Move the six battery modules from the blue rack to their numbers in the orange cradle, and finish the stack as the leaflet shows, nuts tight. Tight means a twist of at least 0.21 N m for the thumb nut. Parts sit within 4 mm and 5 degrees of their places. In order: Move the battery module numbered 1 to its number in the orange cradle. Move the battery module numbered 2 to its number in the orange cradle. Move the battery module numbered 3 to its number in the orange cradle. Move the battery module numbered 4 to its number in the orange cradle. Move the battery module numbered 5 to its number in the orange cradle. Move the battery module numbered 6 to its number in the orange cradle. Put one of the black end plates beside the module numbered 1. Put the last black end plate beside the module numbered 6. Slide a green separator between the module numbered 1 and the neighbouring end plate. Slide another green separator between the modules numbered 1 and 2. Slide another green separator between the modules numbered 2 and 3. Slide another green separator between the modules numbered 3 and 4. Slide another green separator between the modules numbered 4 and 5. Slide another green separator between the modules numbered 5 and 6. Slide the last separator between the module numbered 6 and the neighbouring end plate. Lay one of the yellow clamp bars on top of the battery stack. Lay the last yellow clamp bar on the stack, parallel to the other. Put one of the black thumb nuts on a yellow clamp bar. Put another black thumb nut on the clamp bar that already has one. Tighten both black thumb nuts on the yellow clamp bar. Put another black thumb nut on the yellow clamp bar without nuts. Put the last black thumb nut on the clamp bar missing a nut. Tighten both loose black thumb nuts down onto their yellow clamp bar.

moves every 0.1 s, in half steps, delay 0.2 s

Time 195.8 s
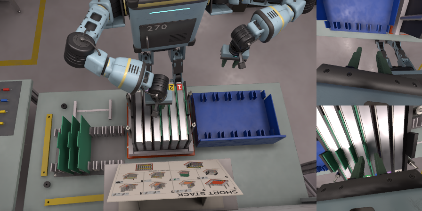C569 R504772353502600499400502494026e432693378 L588763402501600500401501511039e650701445

R404502463502500501500e429512519
R402498459e432512523
R402500459e437512526
R401502461e441514526
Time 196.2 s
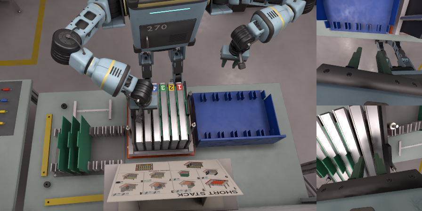C569 R485771345502600499400502494026e418695382 L588763402501600500401501511039e651701445

R401500461e446514526
R401500461e451514524
R402500459e459514522
R402500459e461516522
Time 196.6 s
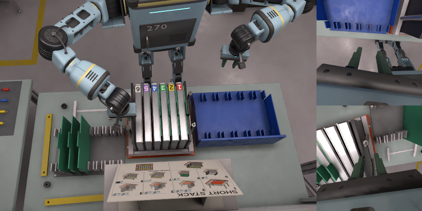C569 R464771337501600499400501494026e406698387 L588763402501600500401501511039e651701445

R400500459e467516519
R401502461e471524516
R403500460e476530512
R403500460e482524509
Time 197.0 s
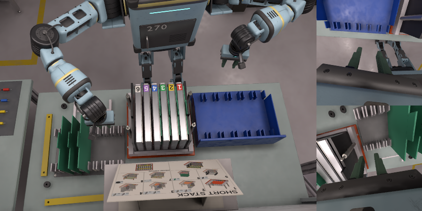C569 R442772328501600499400501494026e398702391 L588763402501600500401501511039e651701445

R412504465e491516504
R429500472
R450502478
R470516489
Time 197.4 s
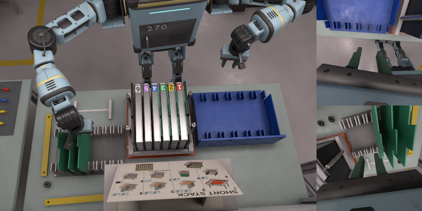C569 R422772320501600499400501494026e396706393 L587763402501600500401501511039e650701445

R488514493
R496508498
hold
hold
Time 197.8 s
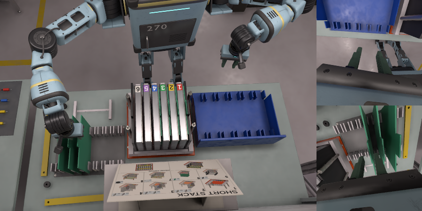C569 R416774318501600499400500494026e396708392 L588763402501600500401501511039e650701445

R500514500
R498530499
R498540499499500502500
R500542500
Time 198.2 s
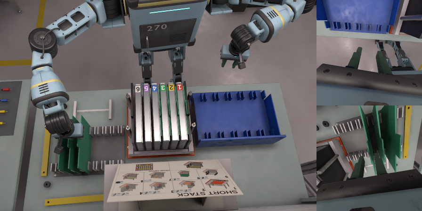C569 R416776318500600499400500494026e396709392 L588763402501600500401501511039e650701445

R500538500
R499530502
R500514500
hold
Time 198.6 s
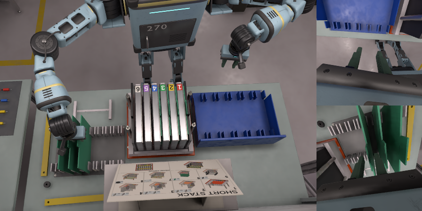C569 R416785318500600499400499494026e396713391 L588763402501600500401501511039e650701445

R500500500
R500500500502500501474
hold
hold
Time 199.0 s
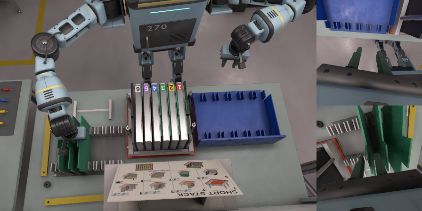C569 R416786318499600499400499494019e397713391 L588763402501600500401501511039e650701445

hold
R500498500e501488503
R500484504e495486504
R500466509e489484512
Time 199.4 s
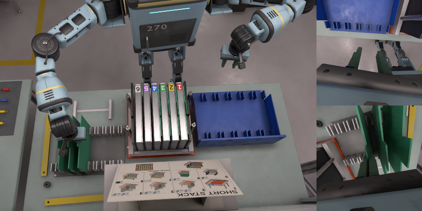C569 R416786318499600499400499495003e397712391 L588763402501600500401501511039e650701445

R500450509
R500440509
R501426512
R501406514
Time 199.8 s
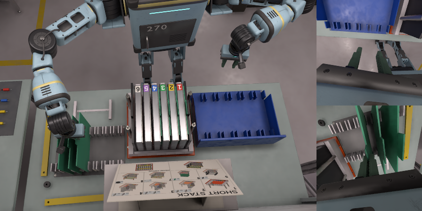C569 R416777320499600499400499494003e395708393 L588763402501600500401501511039e651701445

R501394519e490458524
R499396527
R497396535498500499500
R497400539
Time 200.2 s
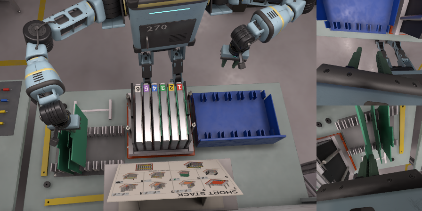C569 R416755324499600499400499495003e392701398 L588763402501600500401501511039e651701445

R496398541
R498396542e491464529
R500398543
R504404540501500498500
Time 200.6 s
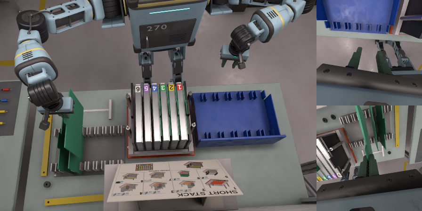C569 R415733333500600498400499495003e389695404 L587763402501600500401501511039e650701445

R517420536
R536436530
R561458525
R582476521e522472493
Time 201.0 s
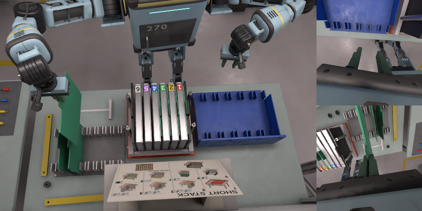C569 R419716341500600499400500495003e390689407 L587763402501600500401501511039e650701445

R597490517e527474487
R604496517e535472480
R609500517
R609498517
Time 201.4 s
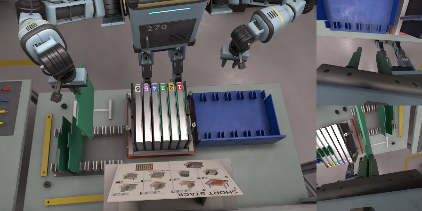C569 R439713345500600499400500495003e395683404 L588763402501600500401501511039e651701445

R609500517
R610500515e557472473
R610500515e563470474
R609498517e566470478
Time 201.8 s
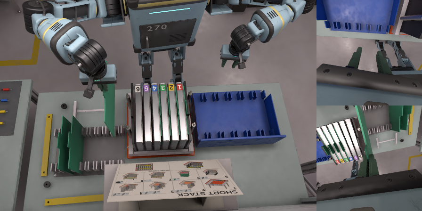C569 R462713349501600499400501494003e406678398 L588763402501600500401501511039e650701445

R606500517e570478474
R603500516e570480478
R587510512e559488482
R563518508e543494487
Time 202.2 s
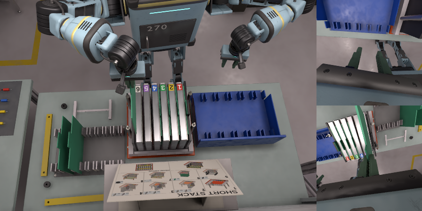C569 R486713352501600499400501494003e421673393 L588763402501600500401501511039e650701445

R540534505e528504485
R525538504
R515542501
R509536500
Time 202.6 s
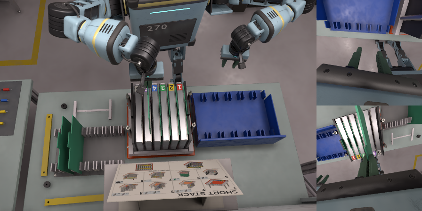C569 R496720353501600499400501494003e428673390 L588763402501600500401501511039e650701445

R504522500
hold
hold
hold
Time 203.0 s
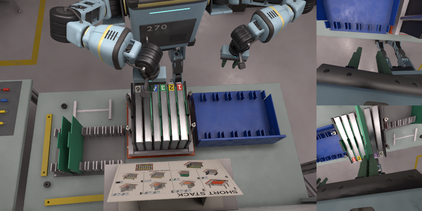C569 R498725354501600499400501494003e428675388 L588763402501600500401501511039e650701445

R500508500
R499516502
R499520502
R500518500
R500520500
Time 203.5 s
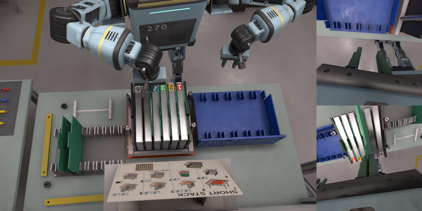C569 R497727354501600499400501494003e428676388 L588763402501600500401501511039e650701445

R500520500
R500520500
R500520500e501502498
R500528500e499504497
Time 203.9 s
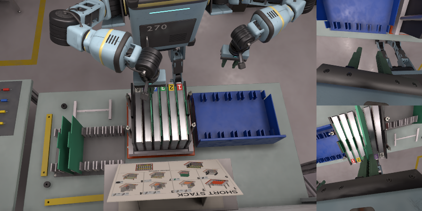C569 R497732354501600499400501494003e427678387 L588763402501600500401501511039e650701445

R502540501e497512494
R500562500e498522487
R500578500e497528485
R500592500e500536479
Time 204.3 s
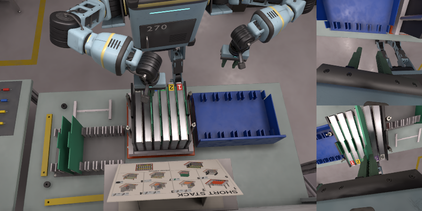C569 R498739354502600499400501494003e427680385 L588763402501600500401501511039e651701445

R500596500e502538479
R499584502e505534482
R499570502e505528487
R500554500
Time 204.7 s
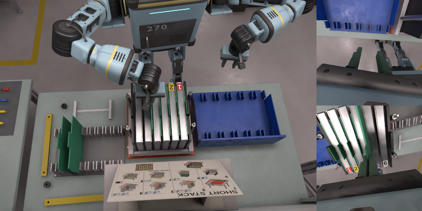C569 R498759353502600499400502494003e427688381 L588763402501600500401501511039e651701445

R500546500
R500538500
R500536500
R500538500
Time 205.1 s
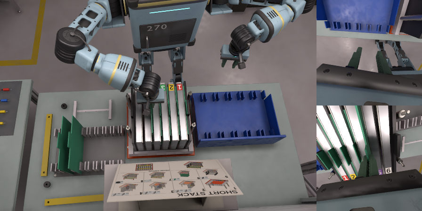C569 R498771354502600499400502494003e428693379 L588763402501600500401501511039e650701445

R500540500
R500540500e508514493
R500534500
R500520500
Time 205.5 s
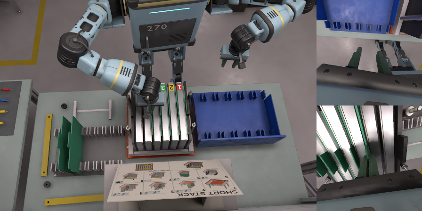C569 R498780354502600499400502494003e429697377 L588763402501600500401501511039e650701445

hold
hold
hold
R500500500500502500511
